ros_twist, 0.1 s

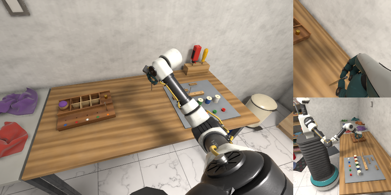R 533 -445 980, 4 -3 -100, 99 -13 5, 0, tips 18 37 106, 19 53 108, 7 45 65, -10 42 58, -22 41 52. Base. Head -37 43. Camera 75 -55 1452, 56 -44 -70, -60 -80 2

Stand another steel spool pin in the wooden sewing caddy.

twist: {linear: {x: 0.089, y: 0.215, z: 0.004}, angular: {x: -0.01, y: -0.03, z: 0.39}}
gripper: {position: 0.000}
thumb: {thumb_x: 0.000, thumb_y: 0.000, thumb_z: 0.000}
index: {index_x: 0.000, index_y: 0.000, index_z: 0.000}
middle: {middle_x: 0.000, middle_y: 0.000, middle_z: 0.000}
ring: {ring_x: 0.000, ring_y: 0.000, ring_z: 0.000}
little: {little_x: 0.000, little_y: 0.000, little_z: 0.000}
cmd_vel: {linear: {x: 0.000, y: 0.000}, angular: {z: 0.00}}
head: {pan: 0.00, tilt: 0.00}
